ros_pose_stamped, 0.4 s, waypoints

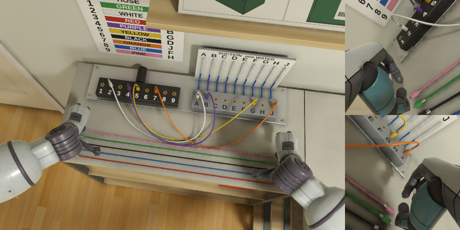R 772 -356 65, 1 -34 -94, 100 2 1, 3, tips 24 41 133, 27 75 135, 8 54 92. L 755 396 65, -1 34 -94, -100 -2 0, 3, tips 24 -41 133, 27 -75 136, 9 -54 93. Base. Camera 478 -9 1094, 34 6 -94, 16 -99 -1
right_pose: {position: {x: 0.7721, y: -0.3560, z: 0.0651}, orientation: {x: 0.689, y: 0.704, z: -0.118, w: 0.125}}
right_gripper: {position: 0.0032}
right_thumb: {thumb_x: 0.0240, thumb_y: 0.0414, thumb_z: 0.1329}
right_index: {index_x: 0.0266, index_y: 0.0754, index_z: 0.1354}
right_middle: {middle_x: 0.0085, middle_y: 0.0544, middle_z: 0.0925}
left_pose: {position: {x: 0.7552, y: 0.3956, z: 0.0652}, orientation: {x: -0.704, y: 0.688, z: 0.126, w: 0.120}}
left_gripper: {position: 0.0026}
left_thumb: {thumb_x: 0.0240, thumb_y: -0.0415, thumb_z: 0.1333}
left_index: {index_x: 0.0265, index_y: -0.0749, index_z: 0.1356}
left_middle: {middle_x: 0.0086, middle_y: -0.0541, middle_z: 0.0928}
base: {forward: 0.0000, left: 0.0000, turn_left: 0.000}

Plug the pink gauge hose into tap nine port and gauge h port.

right_pose: {position: {x: 0.7733, y: -0.3490, z: 0.0297}, orientation: {x: 0.684, y: 0.704, z: -0.126, w: 0.144}}
right_thumb: {thumb_x: 0.0239, thumb_y: 0.0412, thumb_z: 0.1329}
right_index: {index_x: 0.0269, index_y: 0.0750, index_z: 0.1350}
right_middle: {middle_x: 0.0088, middle_y: 0.0545, middle_z: 0.0919}
left_pose: {position: {x: 0.7558, y: 0.3883, z: 0.0301}, orientation: {x: -0.708, y: 0.680, z: 0.135, w: 0.134}}
left_thumb: {thumb_x: 0.0239, thumb_y: -0.0411, thumb_z: 0.1333}
left_index: {index_x: 0.0265, index_y: -0.0748, index_z: 0.1356}
left_middle: {middle_x: 0.0086, middle_y: -0.0541, middle_z: 0.0920}
base: {forward: 0.0001, left: 0.0000, turn_left: 0.000}
